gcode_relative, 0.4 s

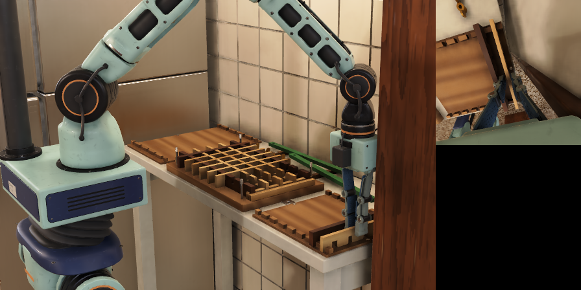R 425 -360 36, 1 -2 -100, 0 -100 2, 16. Base. Camera -465 -1295 590, 50 81 -29, 85 -53 -3

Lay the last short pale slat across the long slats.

G91 G1 X0.4 Y0.0 Z0.2 A0.0 B-0.1 C0.1 S0.0
